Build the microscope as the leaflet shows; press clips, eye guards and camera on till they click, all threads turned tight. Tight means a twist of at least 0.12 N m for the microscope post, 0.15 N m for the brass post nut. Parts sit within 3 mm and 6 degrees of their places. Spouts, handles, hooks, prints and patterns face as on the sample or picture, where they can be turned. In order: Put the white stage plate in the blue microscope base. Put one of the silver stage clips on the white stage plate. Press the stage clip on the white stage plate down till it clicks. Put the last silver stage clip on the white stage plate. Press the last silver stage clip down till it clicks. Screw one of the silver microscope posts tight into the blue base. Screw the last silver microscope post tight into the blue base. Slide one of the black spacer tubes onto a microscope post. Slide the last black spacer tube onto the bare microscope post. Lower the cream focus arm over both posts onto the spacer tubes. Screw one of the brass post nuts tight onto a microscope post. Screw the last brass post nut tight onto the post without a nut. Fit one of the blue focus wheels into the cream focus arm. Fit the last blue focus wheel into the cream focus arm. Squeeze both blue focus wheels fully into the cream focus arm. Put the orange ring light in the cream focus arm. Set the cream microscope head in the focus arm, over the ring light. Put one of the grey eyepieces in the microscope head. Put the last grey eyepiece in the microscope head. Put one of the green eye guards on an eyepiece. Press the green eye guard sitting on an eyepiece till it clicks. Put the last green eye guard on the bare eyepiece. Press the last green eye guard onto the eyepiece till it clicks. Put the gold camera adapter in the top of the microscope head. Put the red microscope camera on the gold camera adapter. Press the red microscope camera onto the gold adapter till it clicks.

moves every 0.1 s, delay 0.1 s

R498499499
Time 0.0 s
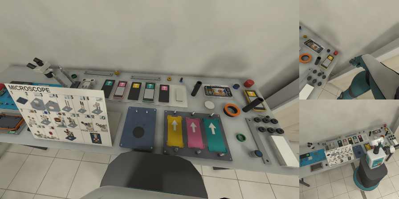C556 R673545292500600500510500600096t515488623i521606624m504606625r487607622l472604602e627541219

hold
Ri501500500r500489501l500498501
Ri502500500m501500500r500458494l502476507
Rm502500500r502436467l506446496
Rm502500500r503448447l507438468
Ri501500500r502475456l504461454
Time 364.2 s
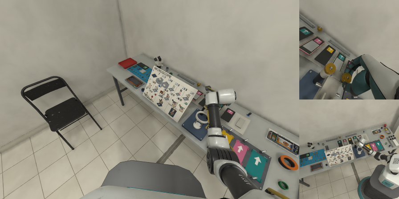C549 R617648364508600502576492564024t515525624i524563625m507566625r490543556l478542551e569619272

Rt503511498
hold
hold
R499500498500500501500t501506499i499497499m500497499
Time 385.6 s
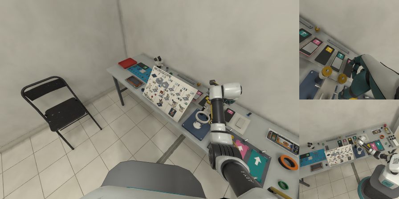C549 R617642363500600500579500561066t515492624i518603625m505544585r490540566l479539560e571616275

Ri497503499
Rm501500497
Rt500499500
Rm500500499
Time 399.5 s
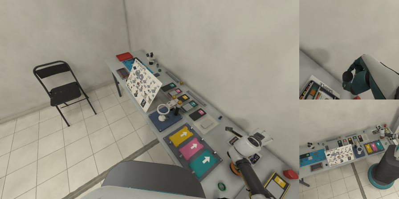C549 R652657312555583507568451555015t514526625i515569625m506544566r490541559l478540554e592618217

R479488517488485491500
R479488517488485491500
R479488516488486490500
R479488516488486490500
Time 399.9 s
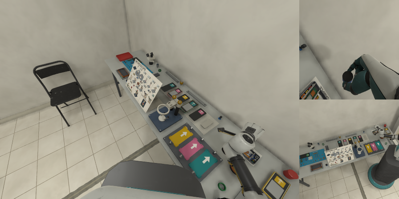C549 R645653318563577505549454574015t514526625i515569625m506544566r490541559l478540554e588621219

R480488516488486491500
R480488516487486491500
R480488516487486491500
R479488516487486491500
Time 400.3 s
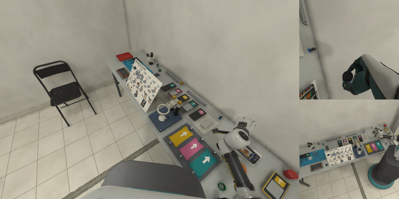C549 R638649324572570505529463588015t514526625i515569625m506544566r490541559l478540554e584624221

R479488516488485491500
R479489516488485491500
R479489515488486491500
R480488516488486490500
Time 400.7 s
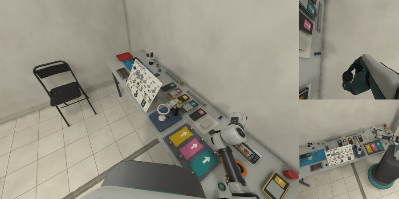C549 R631645330577563509510474596015t514526625i515569625m506544566r490541559l478540554e581626224

R480488515488486490500
R481488515488486491500
R482489514488487492500
R484491511490489493500
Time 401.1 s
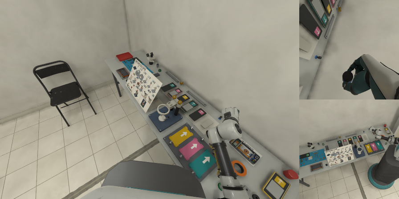C549 R624640336583554515488492599015t514526625i515569625m506544566r490541559l478540554e574629230

R488492509493491494500
R492495505496495497500
R496496503498498499500
hold
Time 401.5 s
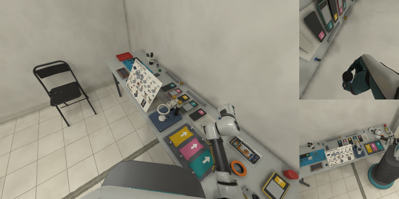C549 R621638339584551518480500598015t514526625i515569625m506544566r490541559l478540554e571630232

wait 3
R499499499
R499500499
hold
hold
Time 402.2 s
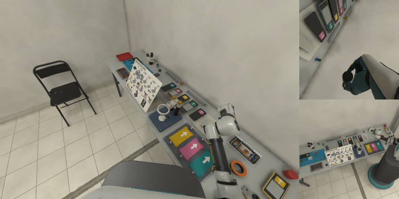C549 R621638339584551518480500598015t514526625i515569625m506544566r490541559l478540554e571630232

hold
B500501501
B500508509
B499520523
B499534539
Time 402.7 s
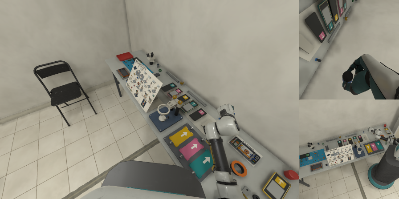C549 R620639339584551518480500598015t514526625i515569625m506544566r490541559l478540554e570630232

Rt501507498 B498546552
B497555561
B496559566
B497556564
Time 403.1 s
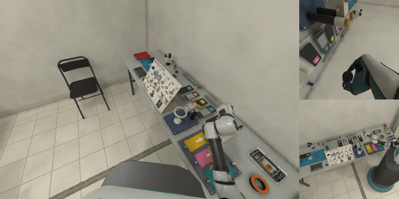C549 R619639339584551518480500598015t515526625i515569625m506544566r490541559l478540554e568630232

B497550558
B497541547
B498528533
B500514516
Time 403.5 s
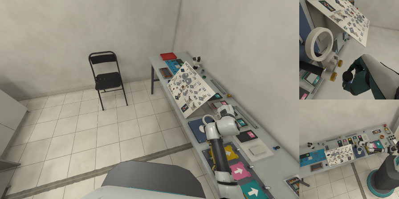C549 R622638338585550517480500598015t515526624i515569625m506544566r490541559l478540554e573630232

hold
hold
hold
hold
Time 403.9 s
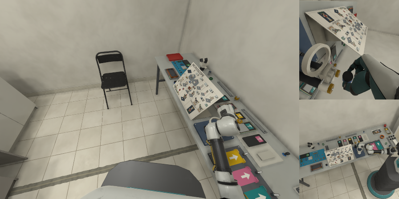C549 R621639339584551517480500598015t515526624i515569625m506544566r490541559l478540554e572630232

hold
hold
hold
hold
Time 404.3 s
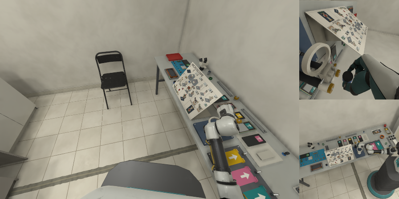C549 R620638339584551518480500598015t515526624i515569625m506544566r490541559l478540554e571630232

hold
hold
R498507499
R497514498500500499500
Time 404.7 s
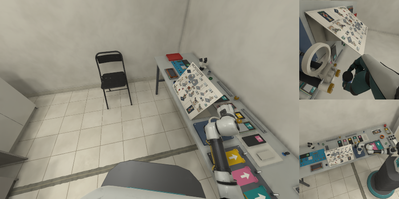C549 R621639339584551518480500598015t515526624i515569625m506544566r490541559l478540554e571630232

R497518497
R498514498
R499508499
R499503499500500499500
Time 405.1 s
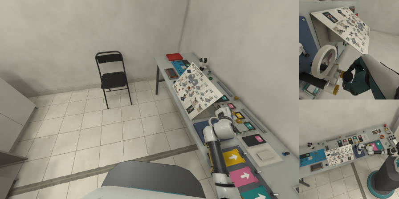C549 R620644338585550518480500598015t515526624i515569625m506544566r490541559l478540554e570631230

hold
hold
hold
hold
R499500501
